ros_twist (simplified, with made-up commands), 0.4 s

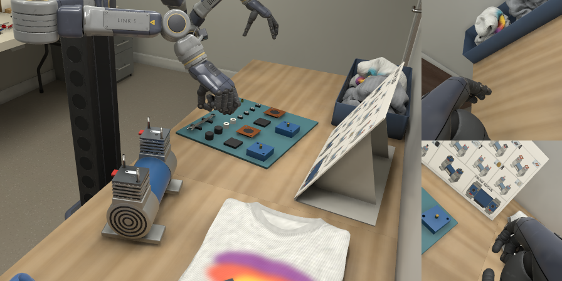R 500 -300 965, 0 0 -100, 100 0 0, 15, tips 17 25 107, 17 66 108, 6 44 75, -10 41 66, -21 39 60. L 374 447 974, 0 0 -100, -97 -26 0, 96, tips 15 12 123, 21 -106 124, 4 -106 125, -13 -107 122, -28 -104 102. Base. Camera 847 -1200 1425, -32 81 -49, 92 40 5

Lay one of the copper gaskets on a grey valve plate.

right_twist: {linear: {x: 0.042, y: 0.223, z: -0.091}, angular: {x: 0.00, y: 0.00, z: -0.20}}
right_gripper: {position: 0.010}
right_thumb: {thumb_x: 0.002, thumb_y: 0.009, thumb_z: 0.001}
right_index: {index_x: -0.001, index_y: 0.004, index_z: 0.002}
right_middle: {middle_x: 0.002, middle_y: 0.001, middle_z: -0.002}
right_ring: {ring_x: 0.000, ring_y: -0.001, ring_z: 0.000}
right_little: {little_x: 0.000, little_y: 0.000, little_z: 0.001}
left_twist: {linear: {x: 0.000, y: 0.001, z: 0.000}, angular: {x: 0.00, y: 0.00, z: 0.00}}
left_gripper: {position: 0.096}
left_thumb: {thumb_x: 0.000, thumb_y: 0.000, thumb_z: 0.000}
left_index: {index_x: 0.000, index_y: 0.000, index_z: 0.000}
left_middle: {middle_x: 0.000, middle_y: 0.000, middle_z: 0.000}
left_ring: {ring_x: 0.000, ring_y: 0.000, ring_z: 0.000}
left_little: {little_x: 0.000, little_y: 0.000, little_z: 0.000}
cmd_vel: {linear: {x: 0.000, y: 0.000}, angular: {z: 0.000}}
